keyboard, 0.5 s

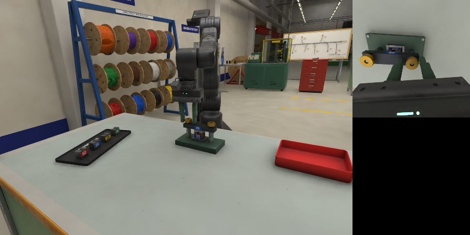R 36 239 719, 0 100 0, -91 0 42, 38. Base. Camera 1257, -1 30 95, 100 5 0

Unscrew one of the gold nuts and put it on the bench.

> a1 w1 e37
